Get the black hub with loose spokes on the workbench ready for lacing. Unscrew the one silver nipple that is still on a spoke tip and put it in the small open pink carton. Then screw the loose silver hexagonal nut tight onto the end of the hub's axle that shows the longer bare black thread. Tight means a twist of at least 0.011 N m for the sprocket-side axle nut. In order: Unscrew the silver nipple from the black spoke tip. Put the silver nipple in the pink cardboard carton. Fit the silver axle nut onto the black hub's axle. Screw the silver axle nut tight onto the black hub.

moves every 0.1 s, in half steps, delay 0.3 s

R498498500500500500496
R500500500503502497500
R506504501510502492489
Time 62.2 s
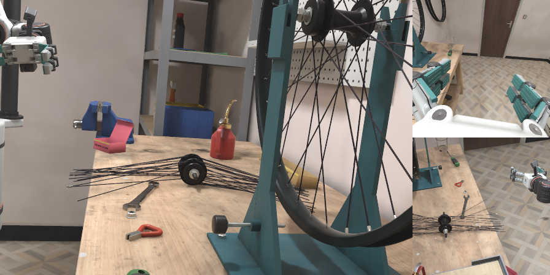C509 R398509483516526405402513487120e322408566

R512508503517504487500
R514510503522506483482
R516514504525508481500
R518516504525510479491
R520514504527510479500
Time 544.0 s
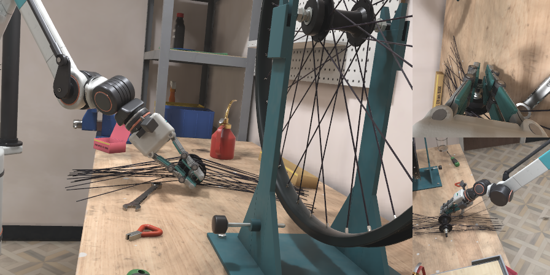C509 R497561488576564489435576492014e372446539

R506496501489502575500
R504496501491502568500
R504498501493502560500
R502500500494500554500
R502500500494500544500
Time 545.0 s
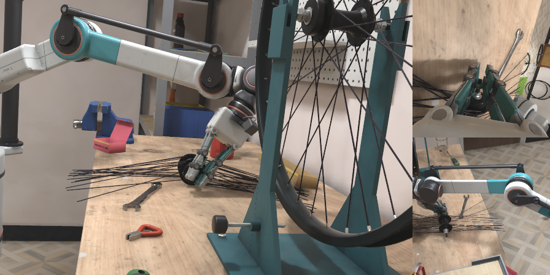C509 R500560489453584473415449490014e415493539

R498498500
hold
hold
hold
hold
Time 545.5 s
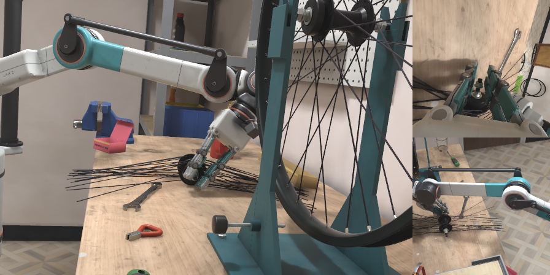C509 R500560489449581472418444490023e416496539

R496496499502500480500
R494494499505500460500
R490490500506502454500
R494492501507502450500
R496496499509500441500
R492496498509500432500
R490494498509500424500
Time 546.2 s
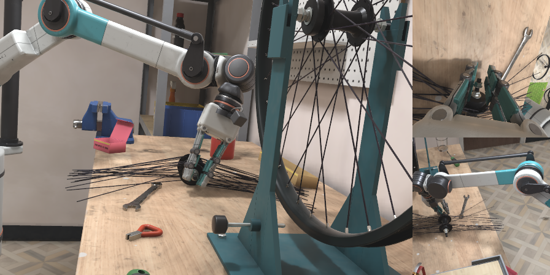C509 R500560489473593476405469489023e406477540

R490498498510500410500
R488500499513498398500
R488498499512498400500
R490500498512500409500
R495502497510502428500
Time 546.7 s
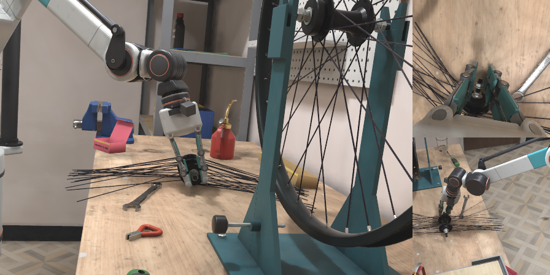C509 R498561489543589484410542489023e379450542

R495500495505502450477
R496498499502500472500
hold
hold
hold
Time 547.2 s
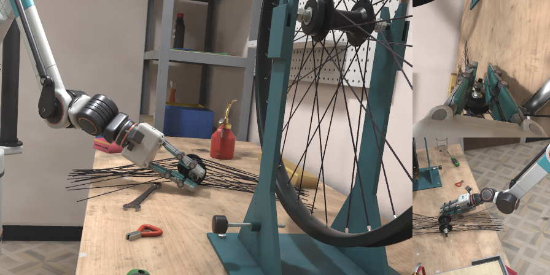C509 R497561489590543489456590495021e376450534

R500496502499500514500
R500496500497498532500
R502494502494498554500
R502492502491500576500
R504492501488502591500
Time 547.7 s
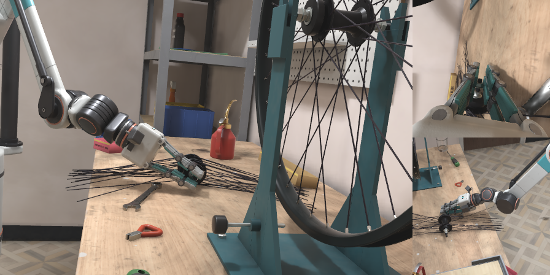C509 R497561488589545489454589495016e376450534

R506492501487502602500
R506492501489502596500
R506494501488502581500
R504494501490502574500
R502496500491502568500
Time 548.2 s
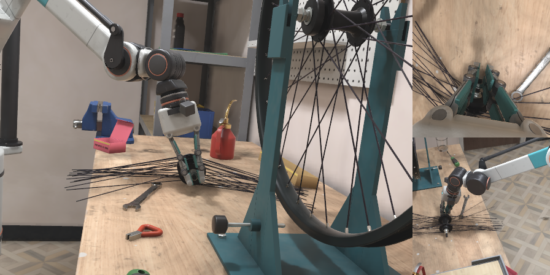C509 R498560489525595483404523488014e379450541

R502498500493500560500
R502498500494500552500
R500498500495502540500
R498498500496502528510
R496496501497500514509
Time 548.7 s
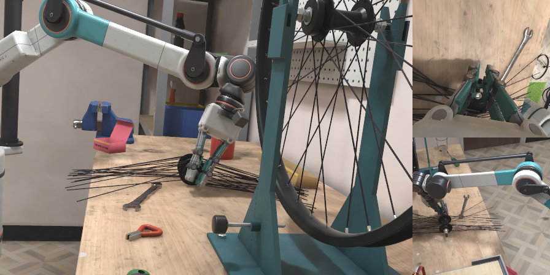C509 R500560489463589475409459489014e406478540

hold
hold
hold
hold
R498498498501500494500
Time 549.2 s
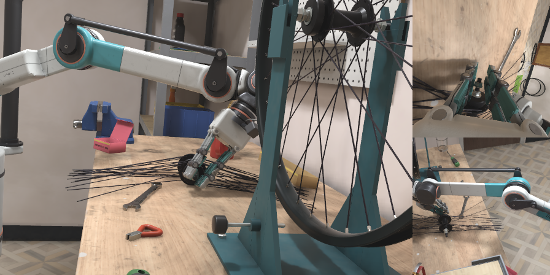C509 R500560489448581473418444490023e416496539

R497496497503500476500
R494494499505500460500
R490492500506500456500
R494494501507500450500
R494496499507500440500
